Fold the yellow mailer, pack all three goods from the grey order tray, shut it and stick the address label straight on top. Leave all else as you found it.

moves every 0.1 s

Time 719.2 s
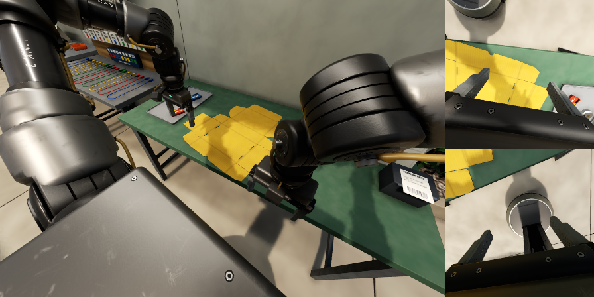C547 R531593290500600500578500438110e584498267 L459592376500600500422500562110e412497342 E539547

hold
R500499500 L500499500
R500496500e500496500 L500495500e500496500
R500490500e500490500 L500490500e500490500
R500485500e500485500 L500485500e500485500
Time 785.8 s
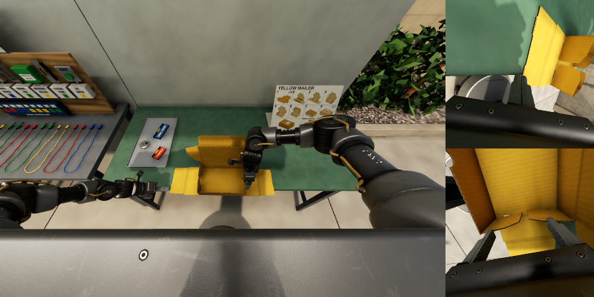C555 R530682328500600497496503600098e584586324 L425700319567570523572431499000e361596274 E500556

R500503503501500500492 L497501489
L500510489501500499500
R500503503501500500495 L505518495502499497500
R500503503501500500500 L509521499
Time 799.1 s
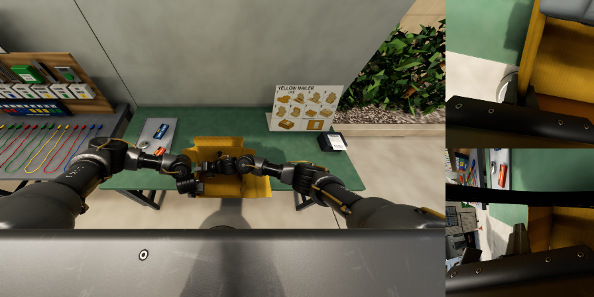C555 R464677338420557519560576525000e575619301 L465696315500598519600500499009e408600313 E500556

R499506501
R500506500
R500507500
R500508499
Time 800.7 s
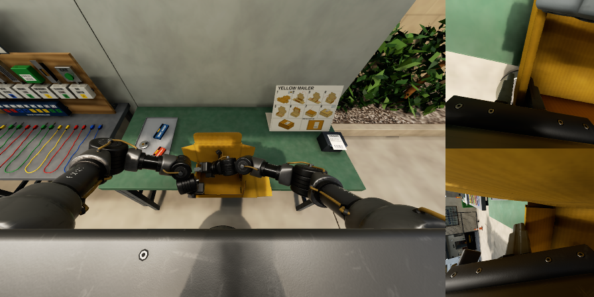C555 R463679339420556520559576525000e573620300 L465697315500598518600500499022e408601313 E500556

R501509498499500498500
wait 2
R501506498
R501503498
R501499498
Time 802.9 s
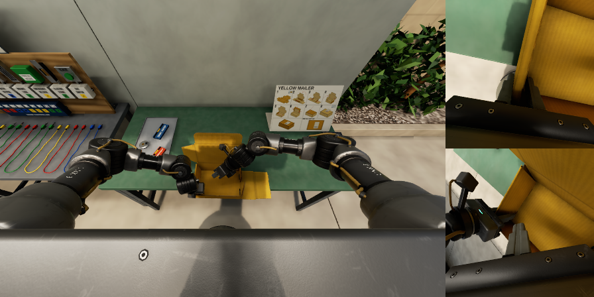C555 R491669325445584495554540574000e588599316 L465697315500598518600500499022e408601313 E500556

R535498488508476482540
R535498488509476482540e492470519
R536498489509475483540e490471517
R536500491509475483540
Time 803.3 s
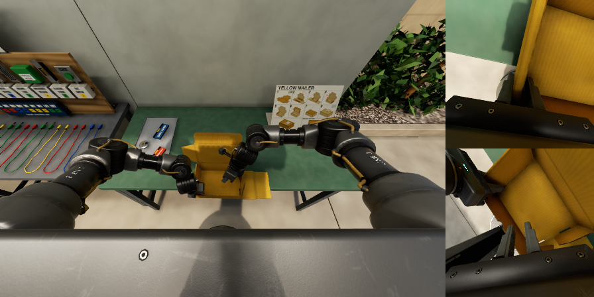C555 R504669320467594492535520592026e586588322 L465697315500598518600500499022e408601313 E500556

R537500496508475483540
R537503501509475482540
R537505507509476483540
R535508510508478484538
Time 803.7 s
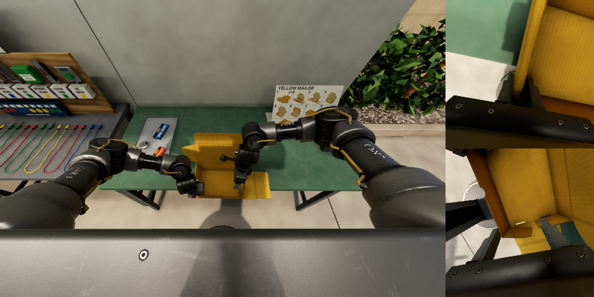C555 R518670321490599496507504600084e582581326 L465697315500598518600500499022e408601313 E500556

R533510512506482487500
R525516511504489492500
R518522510
R510521506
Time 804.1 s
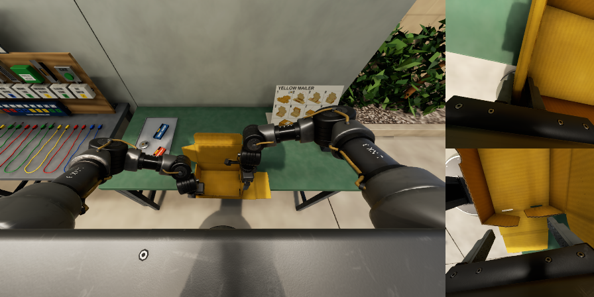C555 R527676325500600500494500600100e581581326 L465697315500598518600500499022e408601313 E500556

R504517504
R500512501e497505499
R499511500
R499509500
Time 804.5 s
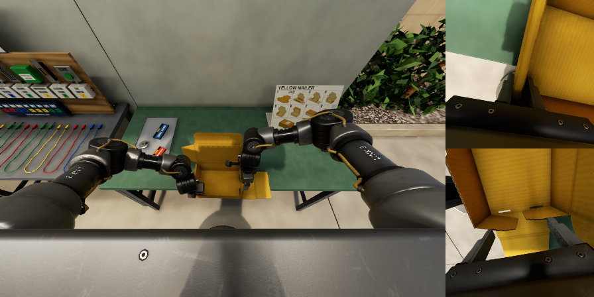C555 R527681326500600500494500600100e581583325 L465697315501598518600500499022e408601313 E500556

R500508500
R500506500
R501506501500500500492
R500507501
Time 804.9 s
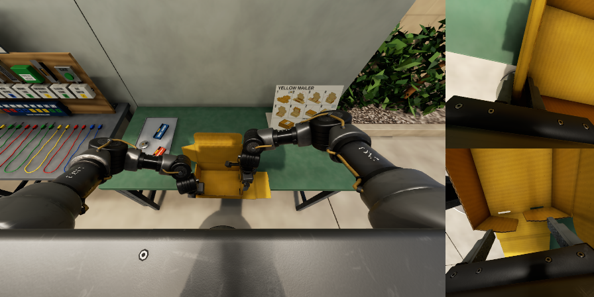C555 R527682326500600500494500600100e581584325 L465697315500598518600500499022e408601313 E500556

R500508501499501500485
R499509501
R499509501499502499478
R499510501
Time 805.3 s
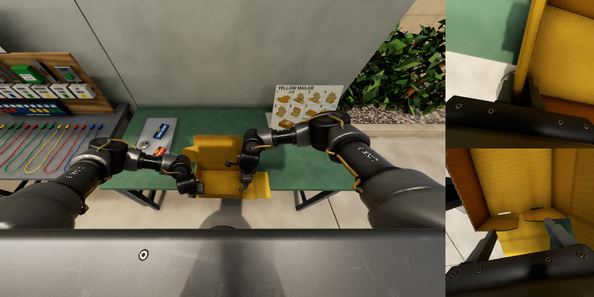C555 R526683327500600500495500600084e580584325 L465697315500598518600500499022e408601313 E500556

R500509500499502499500
R500507501
R501507500500501500500
hold
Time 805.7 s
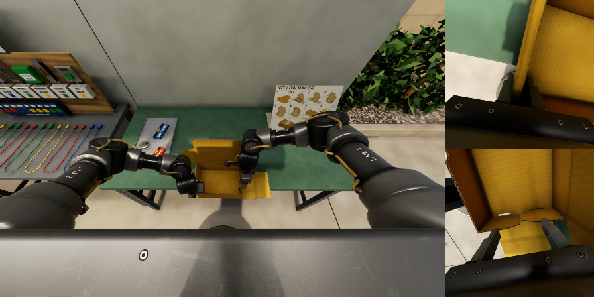C555 R526683327500600499496501600079e579585325 L465697315500598518600500499022e408601313 E500556

hold
L498499501500500501492
L497498501500500501490
L496498501500500500479
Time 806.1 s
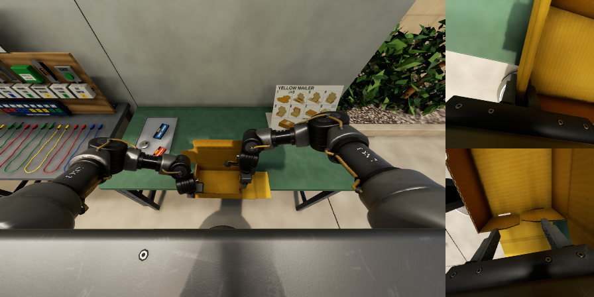C555 R526683327500600499496501600079e580585325 L463697315499598518600501499009e408600313 E500556

L498499501
hold
hold
L500499502
hold
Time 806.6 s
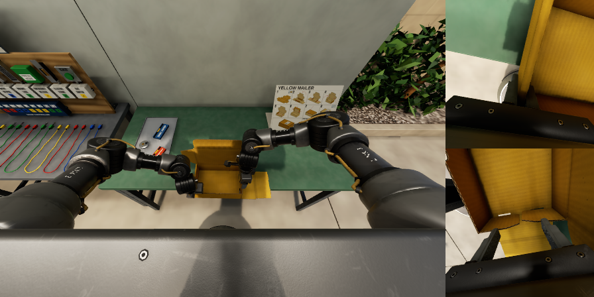C555 R526683327500600499496501600079e580585325 L463696315499598518600501499008e408600313 E500556

hold
L500502501500499499507
L500504501
L500507501
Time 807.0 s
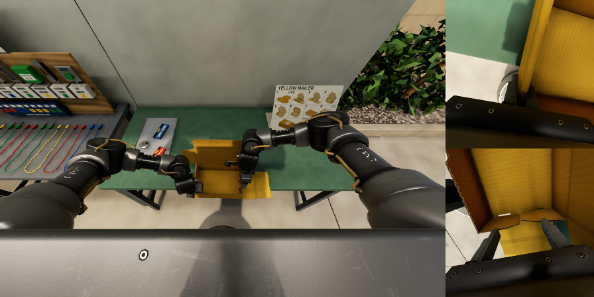C555 R526683327500600499496501600079e580585325 L463697315500598518600500499009e407600313 E500556

R502507500 L500507501
hold
L500507501500500500513
hold
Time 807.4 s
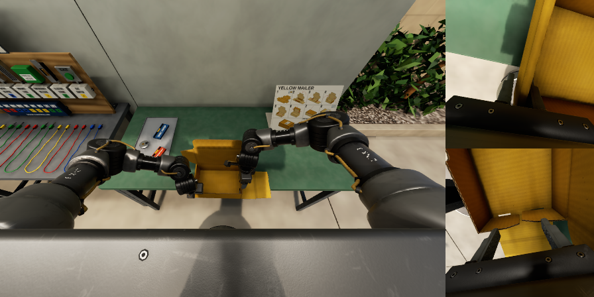C555 R526683327500600499496501600079e580585325 L463699315500598518600500499022e407601312 E500556

hold
hold
hold
hold
L500499501499500500478
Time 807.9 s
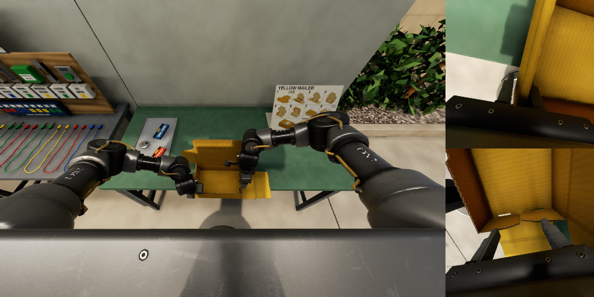C555 R526683327500600499496501600079e580585325 L463699315500598518600500499022e407601312 E500556

L500497501
hold
hold
hold
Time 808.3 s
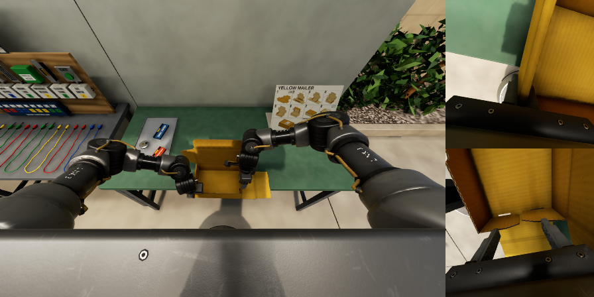C555 R526683327500600499496501600079e580585325 L463698315500598518600500499009e407601313 E500556

hold
R502503500
R502498500
R502489500
R499479499499501500460 L500499500500499500500
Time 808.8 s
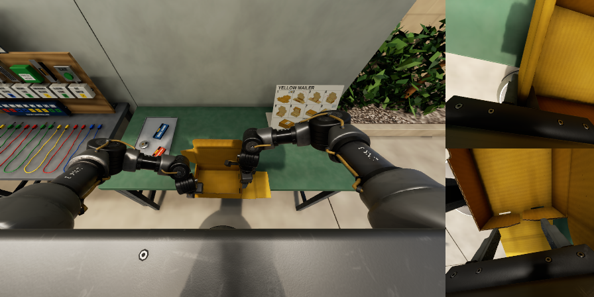C555 R526681326500600499497501600077e580584325 L463698315500598517600500499008e407601312 E500556

R492472492498505503460
R484472485497510507460
R475479482494517512460
R467485484492522515460e513505495
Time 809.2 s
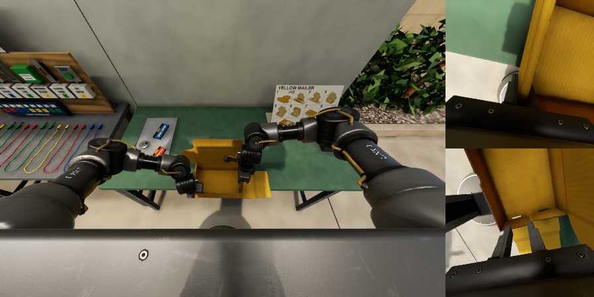C555 R520671321489599495512506599022e583581326 L463698315499598517600501499008e408601312 E500556

R461492489490525517471e512513492
R458494493491525518500
R458497499491526518500
R458499505491526518500
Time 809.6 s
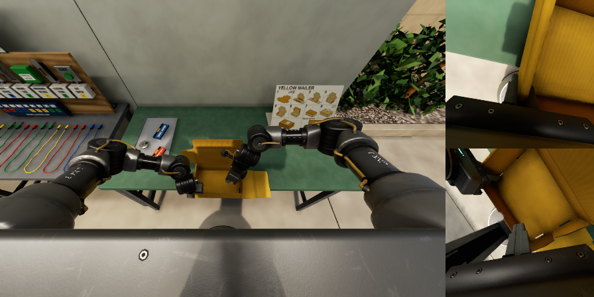C555 R504669319465593491540524588000e587587322 L463698315499598517600501499008e407601312 E500556

R459501511491526518500
R460502516491526518500
R462501518491526518500
R461501518491526518500
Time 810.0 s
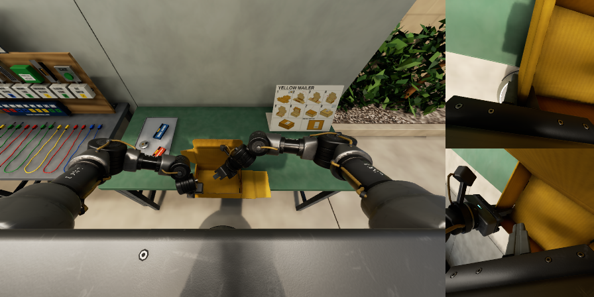C555 R489669324442581496559545567000e588598316 L463698315500598517600501499008e407601312 E500556

R461501518492526518500e497530479
R462502518492526518500
R463504519492526518500
R464507519492525518500
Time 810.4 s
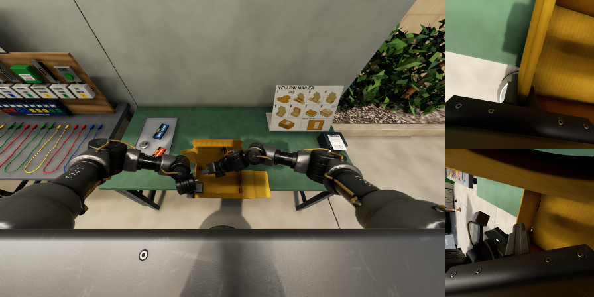C555 R474670331426567510564566539000e585610308 L463698315499598517600501499008e407601312 E500556

R467512519494521515500
R471515516496516511500 L500500500
R477515512498509506500
R484512508
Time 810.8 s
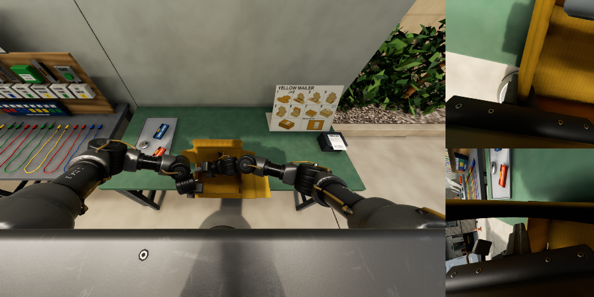C555 R464675337421558520561576524000e577619300 L463698315499598517600501499008e408601312 E500556

R492507505
R497503501
hold
R500500499
